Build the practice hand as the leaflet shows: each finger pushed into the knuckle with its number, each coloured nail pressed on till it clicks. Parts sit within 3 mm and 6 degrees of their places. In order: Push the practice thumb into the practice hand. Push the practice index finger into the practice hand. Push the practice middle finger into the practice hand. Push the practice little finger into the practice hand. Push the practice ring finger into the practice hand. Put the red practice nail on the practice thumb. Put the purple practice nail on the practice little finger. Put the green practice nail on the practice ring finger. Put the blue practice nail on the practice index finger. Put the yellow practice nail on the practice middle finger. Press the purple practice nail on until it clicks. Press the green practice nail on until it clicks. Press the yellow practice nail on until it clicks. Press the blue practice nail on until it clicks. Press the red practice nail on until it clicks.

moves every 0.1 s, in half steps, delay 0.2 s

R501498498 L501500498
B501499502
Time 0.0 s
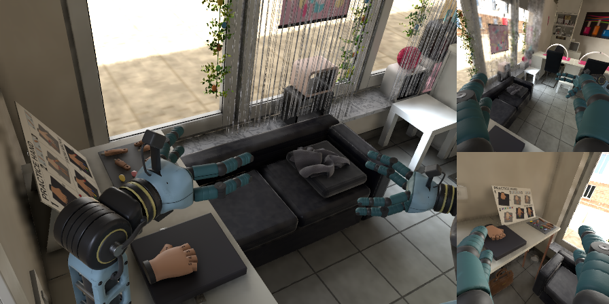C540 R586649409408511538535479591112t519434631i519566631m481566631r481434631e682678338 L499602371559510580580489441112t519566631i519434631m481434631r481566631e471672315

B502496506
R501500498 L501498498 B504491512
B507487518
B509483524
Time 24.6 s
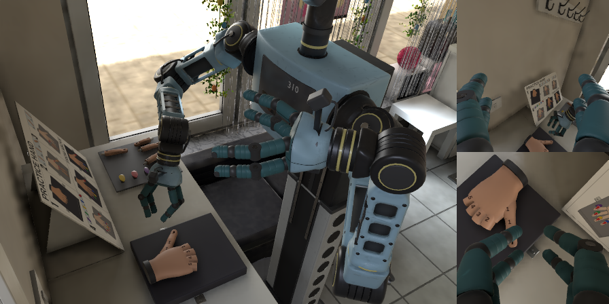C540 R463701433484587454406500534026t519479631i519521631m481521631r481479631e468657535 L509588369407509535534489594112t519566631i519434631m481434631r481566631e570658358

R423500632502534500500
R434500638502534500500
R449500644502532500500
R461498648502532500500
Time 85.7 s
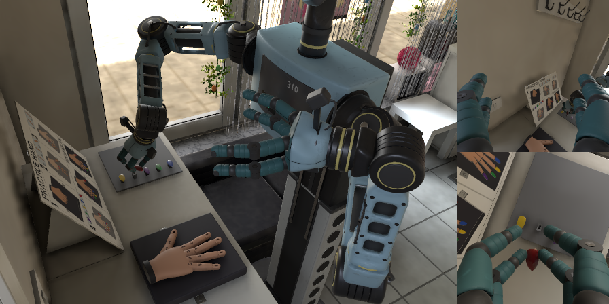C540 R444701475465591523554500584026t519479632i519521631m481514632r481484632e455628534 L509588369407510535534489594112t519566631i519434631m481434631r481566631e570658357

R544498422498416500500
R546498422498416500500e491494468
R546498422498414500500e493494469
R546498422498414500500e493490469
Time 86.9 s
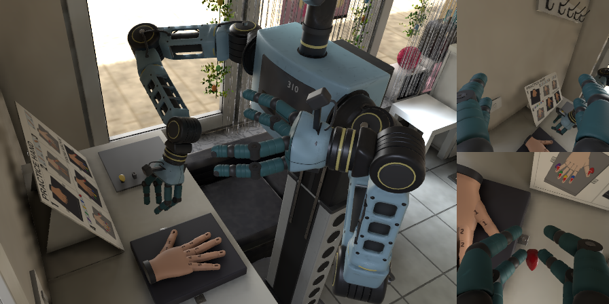C540 R468702434474591468421499562026t519479632i519521631m481514632r481484632e452626516 L509588369407510535534489594112t519566631i519434631m481434631r481566631e570658357

R538518449498438500500
R525536467498460500500
R513546484498478498500
R505542495
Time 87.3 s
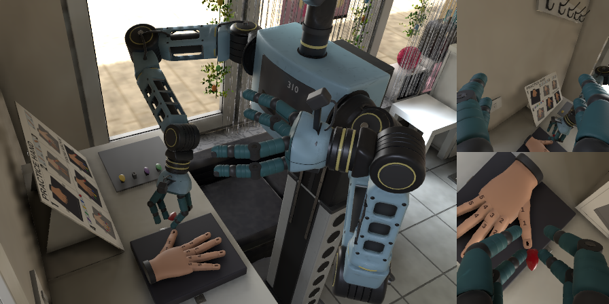C540 R475703423489591460403499523026t519479632i519521631m481514632r481484632e452624509 L509588368407510535534489594112t519566631i519434631m481434631r481566631e570658357

R502528500
hold
R502504502
hold
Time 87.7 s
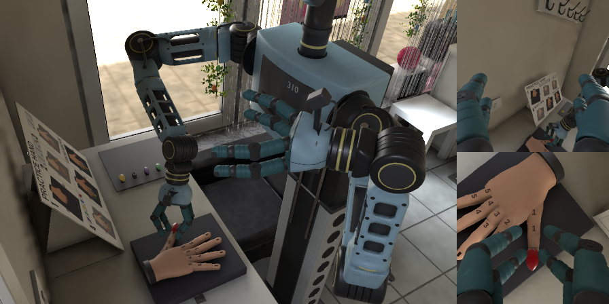C540 R476710421493591459401500517026t519479632i519521631m481514632r481484632e452627507 L509588369407510535534489594112t519566631i519434631m481434631r481566631e570658357

hold
R499502504
R497504504
hold
R499502504500498500500
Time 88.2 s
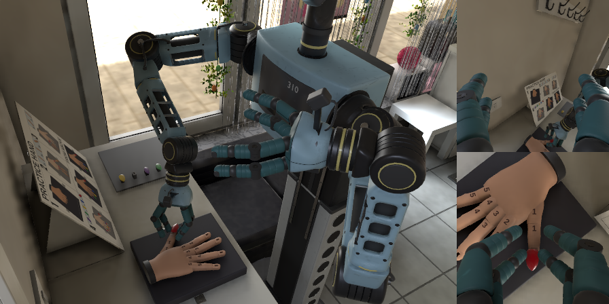C540 R476710421493591459401500517026t519479632i519521631m481514632r481484632e452628507 L509588369407510535534489594112t519566631i519434631m481434631r481566631e570658357

hold
hold
hold
R500500502
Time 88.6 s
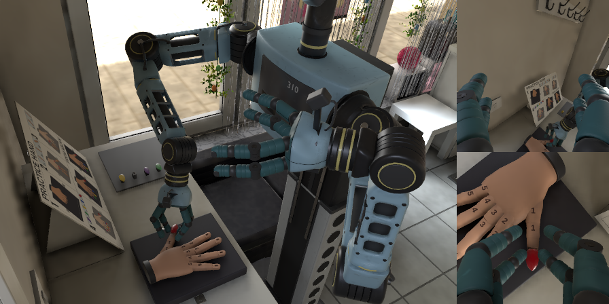C540 R476711422493591459401500516026t519479632i519521631m481514632r481484632e452628508 L509588369407510535534489594112t519566631i519434631m481434631r481566631e570658357

R500504502
R502506502
R502506500500502500500
hold
hold
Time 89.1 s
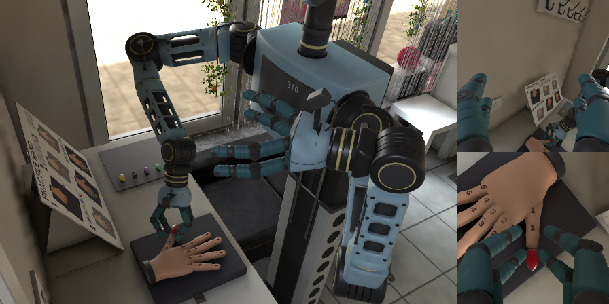C540 R476712422493591459401500516026t519479632i519521631m481514632r481484632e452628507 L509588369407510535534489594112t519566631i519434631m481434631r481566631e570658357

hold
Rm500504500r500498500
Rm500505500r500497500
Rr500496500
Rm500503500r500498500
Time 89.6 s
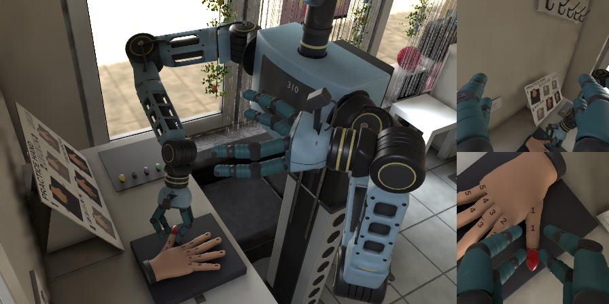C540 R476712421493591459401500517026t519479632i519521631m481516632r481483632e452629507 L509588369407510535534489594112t519566631i519434631m481434631r481566631e570658357

Rm500501500r500500499
Rm500499500
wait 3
R503484507t500502500i500498500m500501500r500499500
R503468509
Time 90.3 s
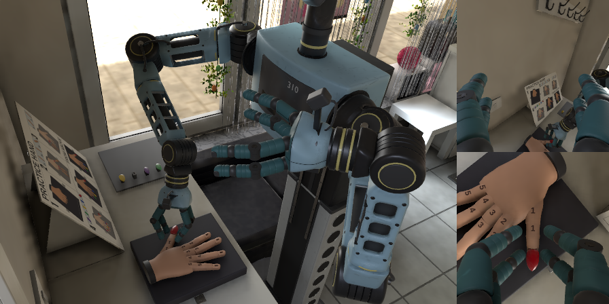C540 R476712421493591459401500517026t519479632i519521631m481518632r481482631e452629507 L509588369407510535534489594112t519566631i519434631m481434631r481566631e570658357

R502446516498504502500
R498438526498512502500
R487452545500536500500
R474472561500558500500e499492544
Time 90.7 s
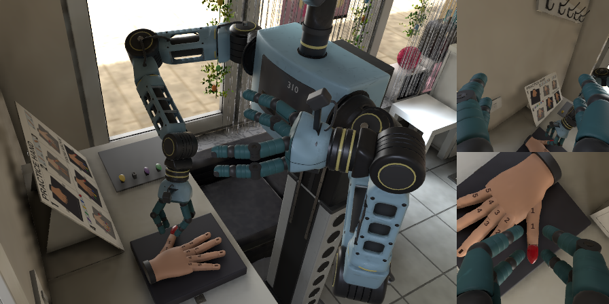C540 R476705423492591459402500519023t519481632i519520631m481519632r481481631e452625511 L509588368407509535534489594112t519566631i519434631m481434631r481566631e570658357

R464490573500576498500
R459498581500584500500
R459500585502586500500
R461502585502588500500
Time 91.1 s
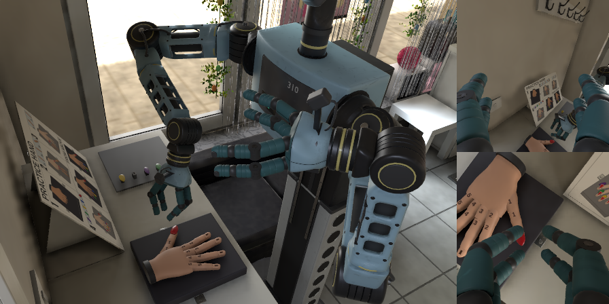C540 R471701434478591464416501554022t519481632i519520631m481519632r481481631e452625519 L509588369407509535534489594112t519566631i519434631m481434631r481566631e570658357

R461500585502588500500
R462500587502588500500
R462500587502588500500e507506531
R462500589502588500500e510506530
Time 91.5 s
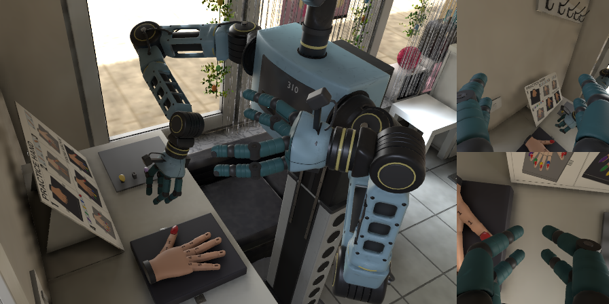C540 R464701449464591480452501588022t519481632i519519631m481519632r481481631e453628526 L509588369407510535534489594112t519566631i519434631m481434631r481566631e570658357

R464500588502588500500e508500528
R466502588502588500500
R468502588502588500500
R468500588502588500500
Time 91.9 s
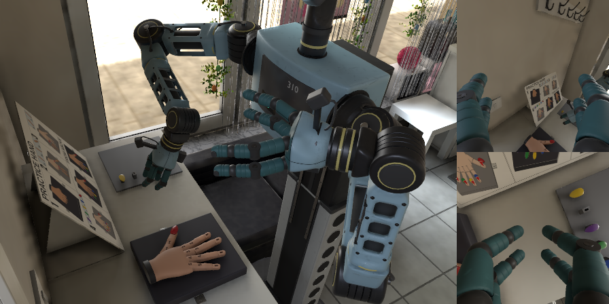C540 R457701463459591500501501600022t519481632i519519631m481519632r481481631e455628532 L509588369407509535534489594112t519566631i519434631m481434631r481566631e570658357

R468500588502588500500
R468500588502588500500
R470500588502588500500
R471502585502586500500
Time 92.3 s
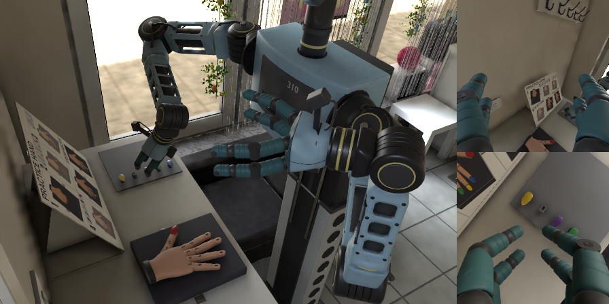C540 R452701478464591520549500587022t519481632i519519631m481519632r481481631e457628539 L509588369407510535534489594112t519566631i519434631m481434631r481566631e570658357

R476512575502578500500
R483524560502564500500
R490534539502540500500
R495538519
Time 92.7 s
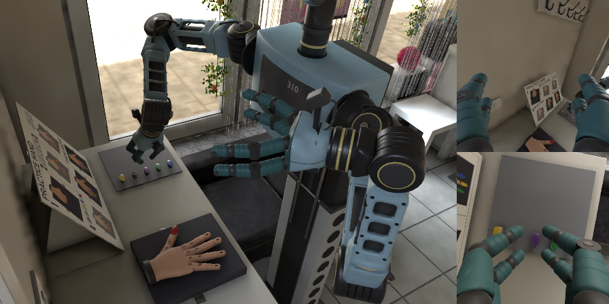C540 R447703491477591534583500556022t519481632i519519631m481519632r481481631e460629545 L509588369407510535534489594112t519566631i519434631m481434631r481566631e570658357

R499530506500506502500
R502516502
hold
hold
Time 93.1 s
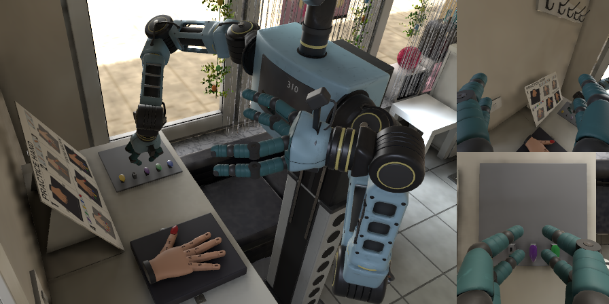C540 R447709494480591536587500549022t519481632i519519631m481519632r481481631e460630545 L509588369407510535534489594112t519566631i519434631m481434631r481566631e570658357

hold
R502508502500502500500
R502518502
R502530502
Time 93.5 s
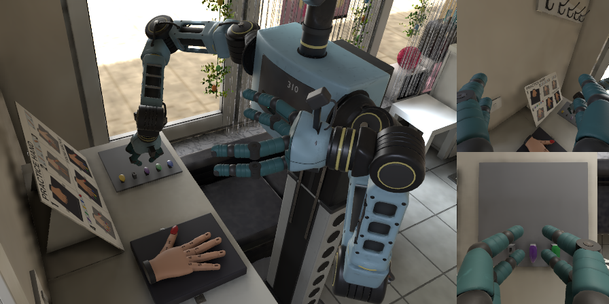C540 R447709494480591536587500549022t519481632i519519631m481519632r481481631e460630545 L509588369407510535534489594112t519566631i519434631m481434631r481566631e570658357

R502536500e494508485
R504534501
R502526500
hold
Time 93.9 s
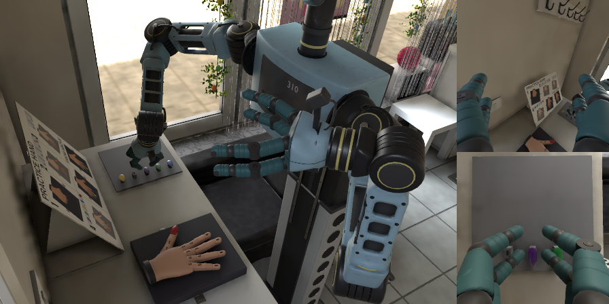C540 R447714494480591537588500548022t519481632i519519631m481519632r481481631e460632543 L509588369407510535534489594112t519566631i519434631m481434631r481566631e570658357

R502506502
hold
hold
hold
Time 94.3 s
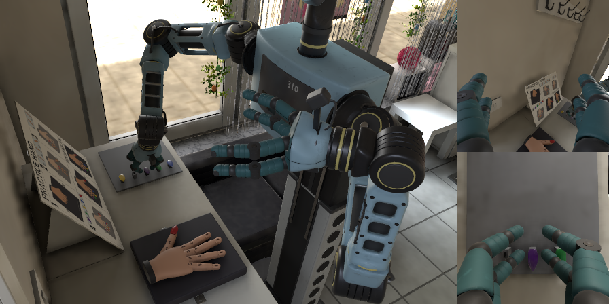C540 R447716494480591536588500548022t519481632i519519631m481519632r481481631e460632543 L509588369407510535534489594112t519566631i519434631m481434631r481566631e570658358

Rm500493499r500506500
hold
Rm500493499r500506500
Rm500493499r500507499
Rm500493499r500507498
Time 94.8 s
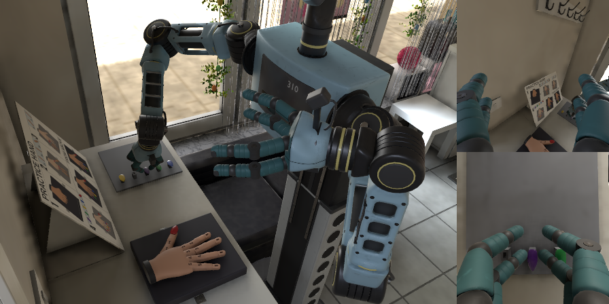C540 R447716494480591536588500548022t519481632i519519631m481514631r481485631e460632543 L509588369407510535534489594112t519566631i519434631m481434631r481566631e570658358

Rr500508498
Rm500494498
hold
hold
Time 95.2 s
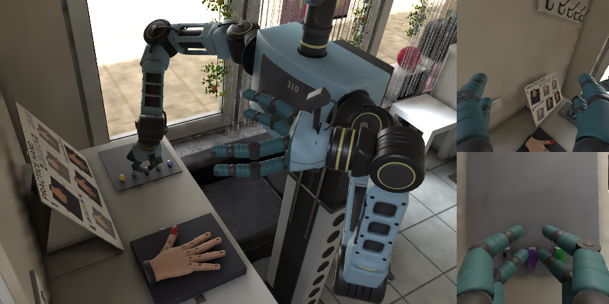C540 R447716494480591536588500548022t519481632i519519631m481513632r481487632e460632543 L509588369407510535534489594112t519566631i519434631m481434631r481566631e570658358

R502492500
R502484500
R502468500
R502456502
R502452502
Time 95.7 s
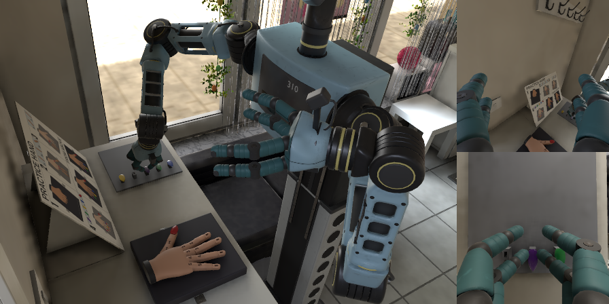C540 R447714494480591536588500548022t519481632i519519631m481513632r481487632e460632543 L509588369407510535534489594112t519566631i519434631m481434631r481566631e570658358

R502456502
R502470500
hold
hold
